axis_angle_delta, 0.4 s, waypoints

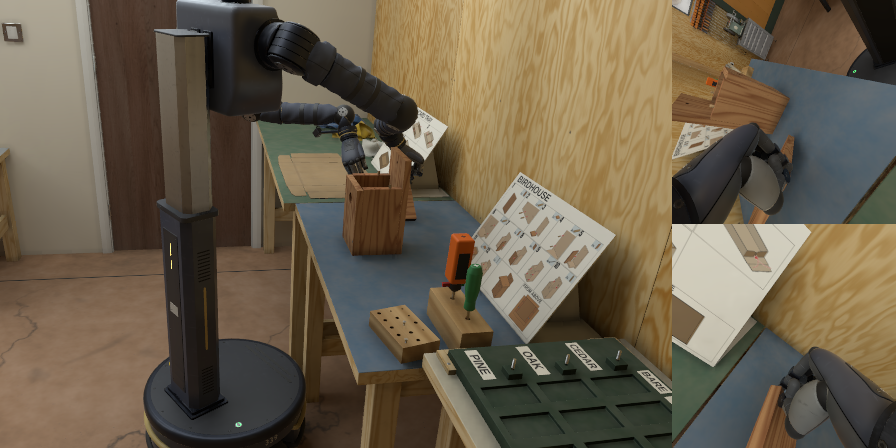R 622 -174 107, 2 0 -100, 86 -51 1, 0, tips 21 44 80, 16 53 126, 6 43 75, -10 40 66, -22 38 59. L 464 -76 107, 30 -19 -93, 70 71 9, 0, tips 21 -44 80, 17 -48 125, 6 -43 74, -10 -40 66, -22 -39 60. Base. Camera -845 -1369 723, 64 67 -39, 74 -67 6

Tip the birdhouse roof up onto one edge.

right position: -2.5 -3.6 2.8; rotation: 0.37 0.89 0.25 0.5; thumb: 0.1 0.0 0.0; index: 0.2 -1.3 -0.4; middle: 0.0 0.0 0.0; ring: 0.0 0.0 0.1; little: 0.0 0.0 0.0
left position: -2.1 -3.9 3.1; rotation: -0.64 -0.71 0.31 0.3; thumb: 0.0 0.0 0.0; index: 0.0 0.1 0.0; middle: 0.0 0.0 0.1; ring: 0.0 0.0 -0.1; little: 0.0 0.0 0.1
